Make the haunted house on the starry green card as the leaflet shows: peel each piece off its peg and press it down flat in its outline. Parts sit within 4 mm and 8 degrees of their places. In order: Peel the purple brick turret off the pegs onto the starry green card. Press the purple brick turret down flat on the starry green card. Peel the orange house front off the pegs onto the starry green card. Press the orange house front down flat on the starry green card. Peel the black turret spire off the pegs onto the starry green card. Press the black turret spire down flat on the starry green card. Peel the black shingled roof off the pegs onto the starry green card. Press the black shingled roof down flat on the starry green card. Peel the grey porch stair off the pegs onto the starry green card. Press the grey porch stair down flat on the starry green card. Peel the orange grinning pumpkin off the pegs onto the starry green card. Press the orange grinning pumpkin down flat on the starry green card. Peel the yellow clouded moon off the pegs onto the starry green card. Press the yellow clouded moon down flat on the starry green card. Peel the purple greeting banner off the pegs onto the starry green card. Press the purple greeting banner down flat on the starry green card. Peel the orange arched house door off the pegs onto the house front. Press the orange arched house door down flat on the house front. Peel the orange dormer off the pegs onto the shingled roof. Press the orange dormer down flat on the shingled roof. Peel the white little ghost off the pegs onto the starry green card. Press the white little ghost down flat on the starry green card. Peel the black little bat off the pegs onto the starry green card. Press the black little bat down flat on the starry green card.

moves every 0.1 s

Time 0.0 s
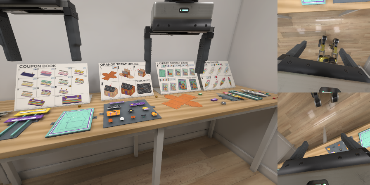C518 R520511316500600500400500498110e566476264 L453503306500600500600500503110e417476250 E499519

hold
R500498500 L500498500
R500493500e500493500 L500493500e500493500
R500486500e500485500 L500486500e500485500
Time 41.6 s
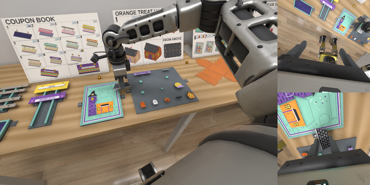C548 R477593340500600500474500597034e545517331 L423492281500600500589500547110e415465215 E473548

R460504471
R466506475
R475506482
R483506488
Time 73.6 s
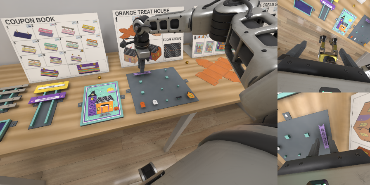C548 R503594375500600500475500597029e558523331 L423492281500600500589500547110e415465215 E473548

R502501502500499500500
R500500500
hold
R500501500
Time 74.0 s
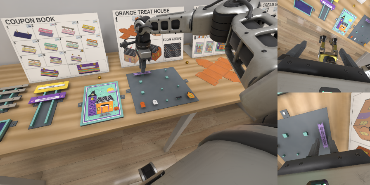C548 R504594375500600500474500597029e559523331 L423492281500600500589500547110e415465215 E473548

R500507500
R499513500
R500513500
R500510500
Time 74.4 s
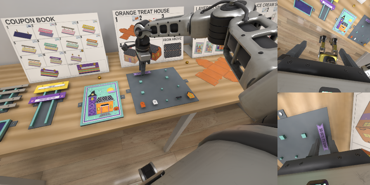C548 R503598375500600500474500597029e558525332 L423492281500600500589500547110e415465215 E473548

hold
R500502500
R500501500500500500471
hold
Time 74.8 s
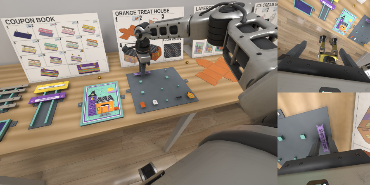C548 R504600375500600499474501597018e558526332 L423492281500600500589500547110e415465215 E473548

hold
hold
R500499500
R500496500
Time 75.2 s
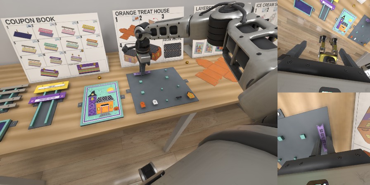C548 R503600375500600500474500597017e558526332 L423492281500600500589500547110e415465215 E473548

R499492499
R493490496
R484489492e492491500
R473490486e484491501
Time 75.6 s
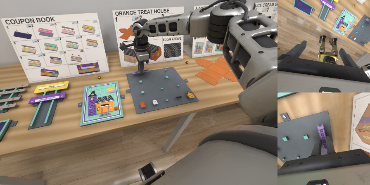C548 R500596373500600500474500597017e556524332 L423492281500600500589500547110e415465215 E473548

R464492481e478493501
R458494479
R456496478
R455499477
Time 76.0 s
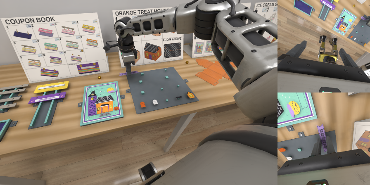C548 R483593364500600500474500597017e545521332 L423492281500600500589500547110e415465215 E473548

R455500476
R455502476
R455503477
R459505479
